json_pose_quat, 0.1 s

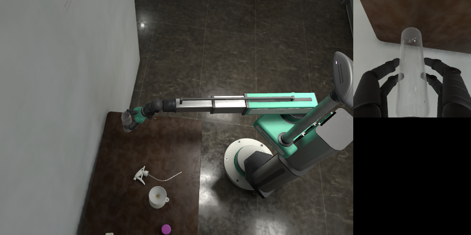R 612 827 187, 36 63 -69, -88 48 -2, 45, tips 19 -31 146, 18 30 147, -18 26 146, -18 -26 146. Camera -42 1083 1667, 30 -31 -90, -62 -79 6
{"arm": {"position": [0.612, 0.827, 0.187], "rotation": [0.344, -0.472, 0.788, 0.193], "gripper": 0.045, "thumb": [0.019, -0.031, 0.146], "index": [0.018, 0.030, 0.147], "middle": [-0.018, 0.026, 0.146], "ring": [-0.018, -0.026, 0.146]}}

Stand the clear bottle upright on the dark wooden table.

{"arm": {"position": [0.617, 0.825, 0.187], "rotation": [0.338, -0.466, 0.793, 0.199], "gripper": 0.031, "thumb": [0.019, -0.012, 0.141], "index": [0.018, 0.003, 0.138], "middle": [-0.018, 0.002, 0.138], "ring": [-0.018, -0.002, 0.138]}}
